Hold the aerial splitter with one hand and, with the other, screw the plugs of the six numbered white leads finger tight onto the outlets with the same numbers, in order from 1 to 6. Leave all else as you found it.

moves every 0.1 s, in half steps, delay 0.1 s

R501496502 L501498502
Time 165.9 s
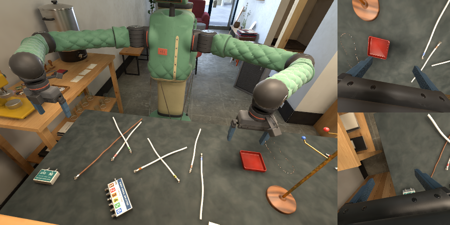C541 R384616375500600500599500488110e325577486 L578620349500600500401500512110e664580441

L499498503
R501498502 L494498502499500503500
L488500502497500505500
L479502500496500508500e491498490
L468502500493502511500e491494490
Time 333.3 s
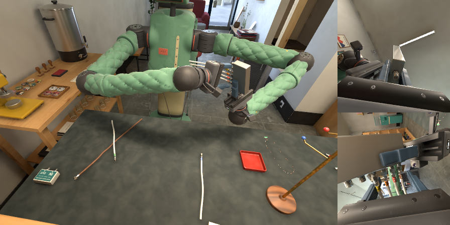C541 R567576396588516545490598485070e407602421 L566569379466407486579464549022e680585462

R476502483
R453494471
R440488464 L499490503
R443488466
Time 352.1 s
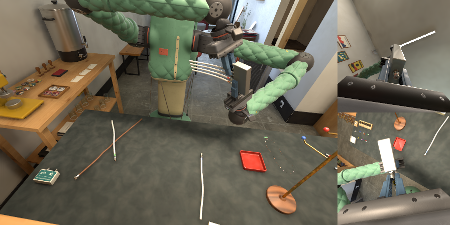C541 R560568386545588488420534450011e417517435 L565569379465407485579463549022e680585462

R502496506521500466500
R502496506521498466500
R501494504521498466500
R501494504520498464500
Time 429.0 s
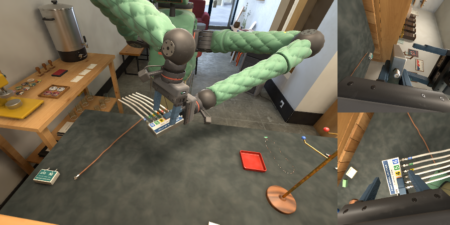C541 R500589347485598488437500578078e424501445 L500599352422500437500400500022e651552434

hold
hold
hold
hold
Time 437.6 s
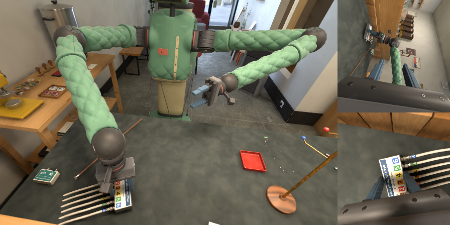C541 R466645309506598481404500473055e399554425 L526591374422500437500400500050e677556463

R499510504
R501508504
hold
hold
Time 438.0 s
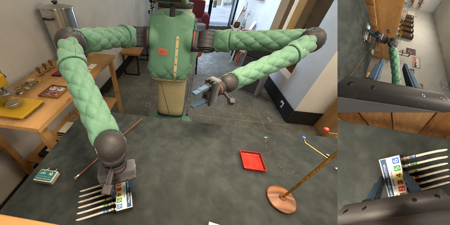C541 R466648309505598481404500473055e400556425 L526591374422500437500400500050e677556463

R499498503
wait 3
R499498503500500500510
R499498503500500500508
hold
hold
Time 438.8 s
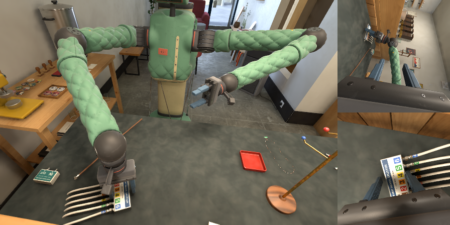C541 R465647309505598480404499473065e400555425 L526591374422500437500400500050e677556463

R506500505 L499496503
R506500505
hold
hold
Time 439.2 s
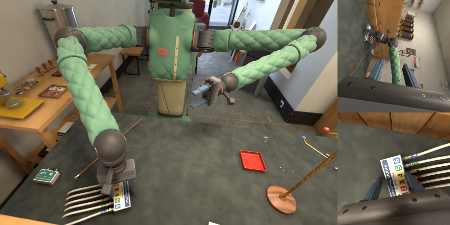C541 R465647309504598480404499473064e400555425 L526591374422500437500400500050e677556463

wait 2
R506494505
R508486504
R508472506
R509456510501500496500
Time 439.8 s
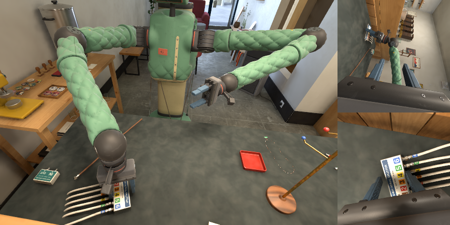C541 R465647309504598480404499473064e400555425 L526591374422500437500400500050e677556463

R510434518e506482500
R513418527e502468508
R516400543e492454515
R523392558e484452522
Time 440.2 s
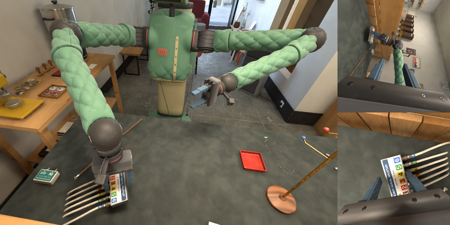C541 R465635312506598480404500473062e397548428 L525591373422500437500400500050e677556463

R502396560e479450526 L501496504
R497406558
R494420546 L491498499
R493438538 L494498500
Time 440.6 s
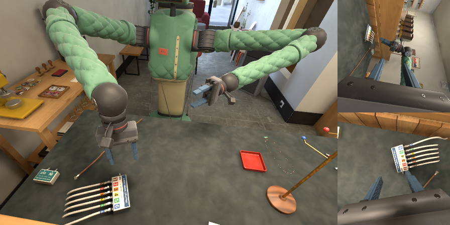C541 R468615324506598480404500473063e392535435 L526591374422500437500400500050e677556464

R497462524
R501482510
R503496503
L499496503
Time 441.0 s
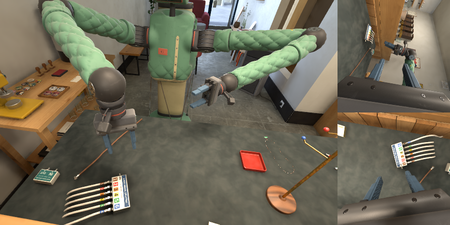C541 R468608327506598481404501473063e389530438 L526591374422500437500400500050e677556463

hold
hold
hold
R499498503
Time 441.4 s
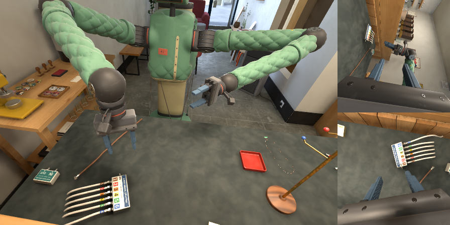C541 R467609327506598481404501473063e389530438 L526591374422500437500400500050e677556463

hold
hold
hold
R496512493501500502511 L497496503
R495530483499498504500
